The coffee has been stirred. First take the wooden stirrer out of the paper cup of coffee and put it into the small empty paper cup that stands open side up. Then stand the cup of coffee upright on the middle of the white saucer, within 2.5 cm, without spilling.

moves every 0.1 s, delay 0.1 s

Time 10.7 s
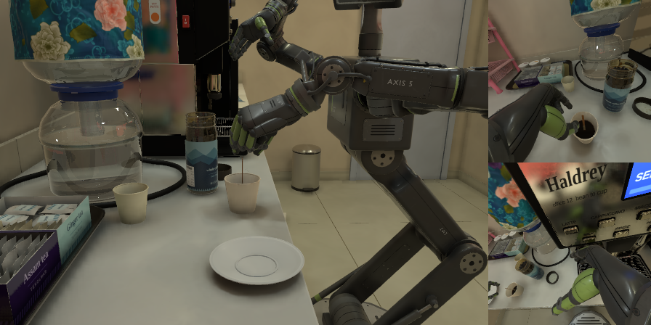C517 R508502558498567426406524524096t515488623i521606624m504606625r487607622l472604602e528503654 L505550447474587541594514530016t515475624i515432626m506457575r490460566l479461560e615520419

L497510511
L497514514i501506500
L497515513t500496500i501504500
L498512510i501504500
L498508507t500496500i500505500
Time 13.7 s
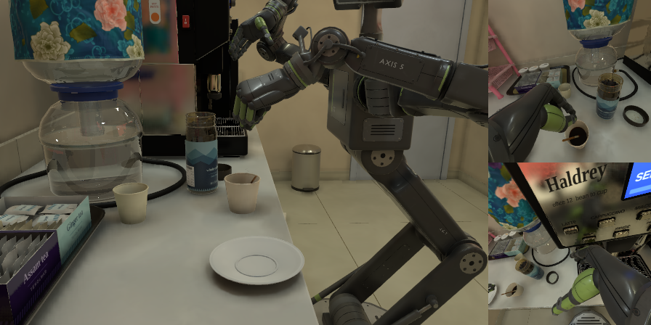C517 R508502558498567426406524524096t515488623i521606624m504606625r487607622l472604602e528503654 L504538453474587541594514530000t515461624i517449626m506456568r490459560l478459555e610522418

L501502495498508504500t500514500i498480501m500500506r500501505l500501504
L501504494497510505500i498479501l501501503
L502505494497512506500i499489498l500500502
L502506493497514506500i499498498r500500501
L501506492497515506500i500501499
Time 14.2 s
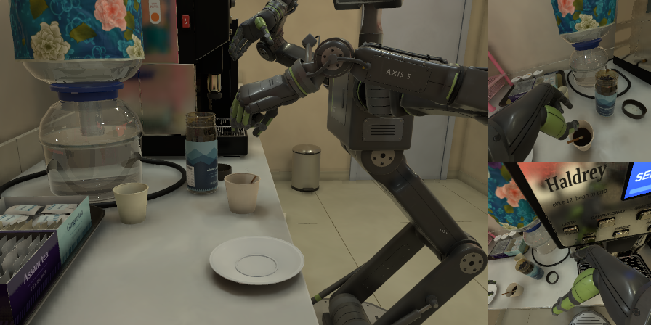C517 R508502558498567426406524524096t515488623i521606624m504606625r487607622l472604602e528503654 L505541450474587542597523511017t515475624i515430626m506456574r490460566l479461559e614523419

L501507492496515507500
L501507493496515507500
L502507493496515507500
L502507493496515507500
L501507493496515507500
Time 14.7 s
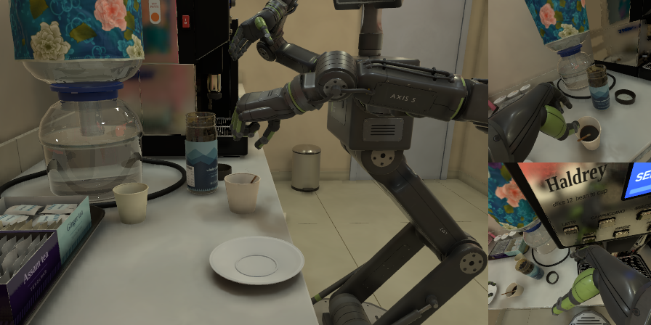C517 R508502558498567426406524524096t515488623i521606624m504606625r487607622l472604602e528503654 L506545445475587544592535482017t515475624i515431625m506456575r490460566l479461560e613527418

L501507494496515506500
L502508494496515506500
L502508493497515507500
L501508493497515507500
L501508494496514507500
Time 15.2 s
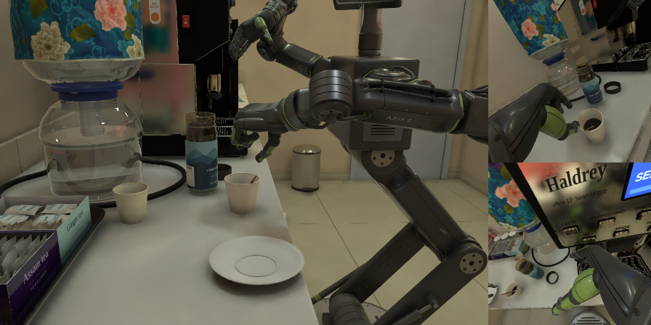C517 R508502558498567426406524524096t515488623i521606624m504606625r487607622l472604602e528503654 L507550441477586545578544456017t515475624i515431625m506456575r490460566l479461560e608529417

L501508494496514506500
L501507494496514506500
L501507494496513506500
L502506496497511505500t500499500
L502504498498509503500
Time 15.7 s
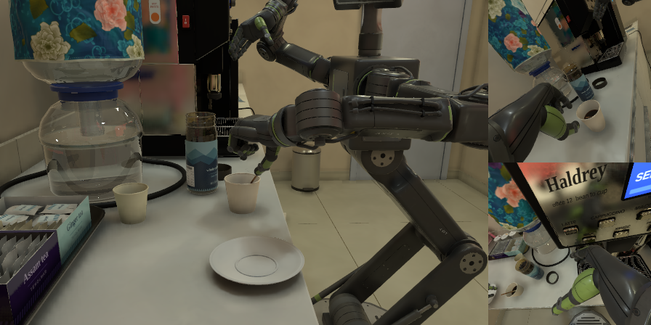C517 R508502558498567426406524524096t515488623i521606624m504606625r487607622l472604602e528503654 L507554437478587544558548435017t515475624i515431625m506456575r490460566l479461560e601529415

L501502498499506502500
L501501499499504502500
hold
L501500501
hold
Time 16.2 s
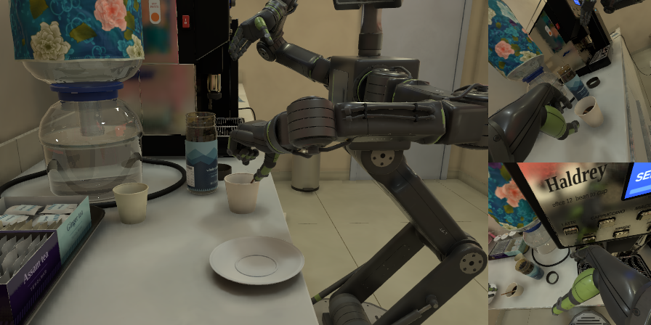C517 R508502558498567426406524524096t515488623i521606624m504606625r487607622l472604602e528503654 L507556436478587545551549429016t515474624i515431625m506456575r490460566l479461560e599529415

L500499501
L500499502t500496500i500504500
L501502505t500497500i500503500m500500499r500500499l500500499
L503505508t500497500i500503500m499500500r499500500l501500500
L504509512t500497499i500503499m500500499
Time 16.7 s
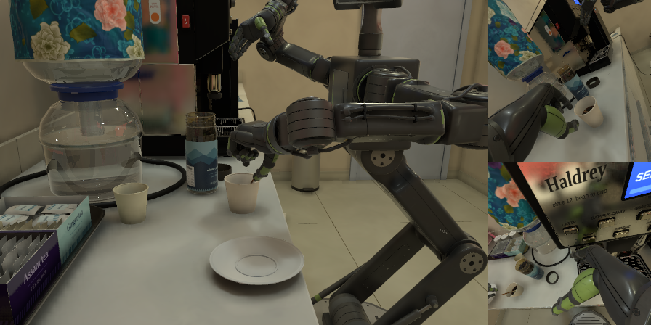C517 R508502558498567426406524524096t515488623i521606624m504606625r487607622l472604602e528503654 L508557437478587545551549429012t515472624i515434625m506456574r490460566l478461559e600529415

L503511515t500501500i500499500m500500501
L503511515t500497499i500503499m500500499r500500499l500500499
L502509512t500496499i500505499m500500497r501500497l500500497
L501506508
L500503505m500500497r500500497l501500497
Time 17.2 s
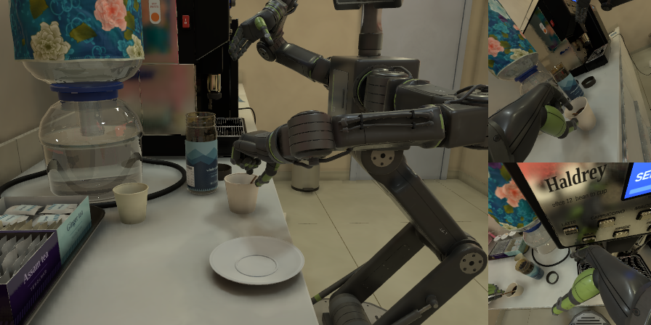C517 R508502558498567426406524524096t515488623i521606624m504606625r487607622l472604602e528503654 L509563444478587544551549429006t515468623i516438624m506457572r490460564l479461558e602529416

L501501503t500505501i500495501m500500503r500500503l500500502
Lt500501501i500499501m500500503r500500502l500500502
Lt500498500i500502500m500500499r500499499l500500499
Lt500496499r500500497
Lt500497501i500502501m500500502r500500502l500500502
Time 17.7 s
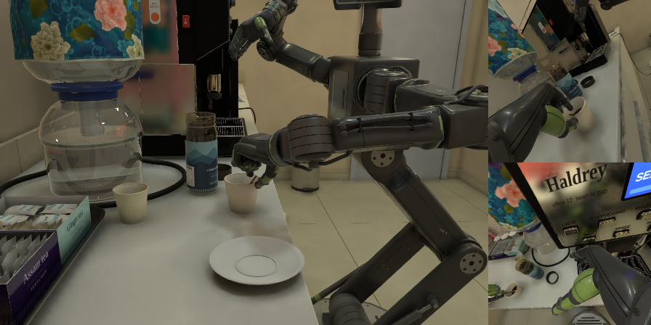C517 R508502558498567426406524524096t515488623i521606624m504606625r487607622l472604602e528503654 L509564445478587545551549429005t515467623i516439625m506457571r490460563l479461557e602529416

Lt500499501i500501501
Lt500499501i500503501
Lt500496500i501505500
Li501506500
Lt500496500i501506500
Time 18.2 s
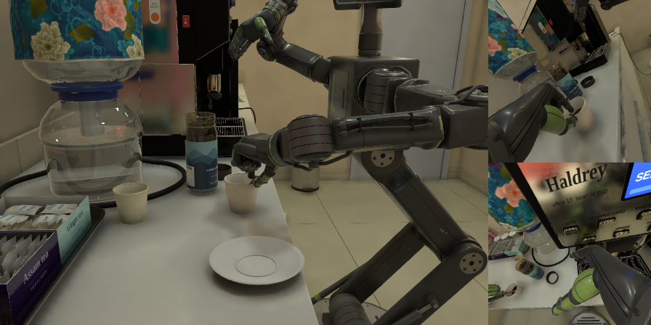C517 R508502558498567426406524524096t515488623i521606624m504606625r487607622l472604602e528503654 L509564445478587545551549429000t515463624i516443626m506457574r490460566l478461560e602529416

Lt500496500i500505499
L500499501t500496500i500502499
Lt500499500i500504499
Lt500495498i501508498m500500498r500500498l501500498
Li502509497m500500497r500500497
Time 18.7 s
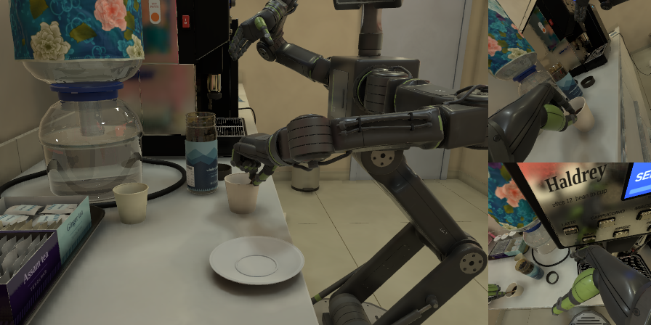C517 R508502558498567426406524524096t515488623i521606624m504606625r487607622l472604602e528503654 L509564445478587545551549429000t515461625i516446626m506457574r490460566l478461560e602529416

Lt501493498i502509497m500500497l501500497
L500498501m500500497r500500497
L499493503498501499500t501492498i501507498m500500497r500500497l500500498
L498487504495500497500m500500497r500500497l500500498
L497479506492500496500
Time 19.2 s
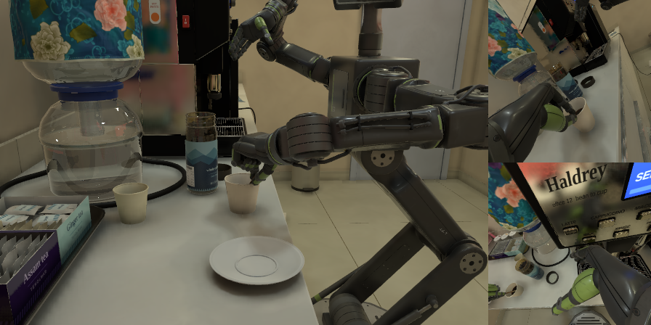C517 R508502558498567426406524524096t515488623i521606624m504606625r487607622l472604602e528503654 L508562445480588543551547428000t515460625i517448626m506457569r490460561l479461556e601529415

L496472508489500495500m500500497r500499498l500499498
L494466510487500493500
L493464512486500492500
L493466511486500493500m500499499r499499499l500499499
L494470510487500494500
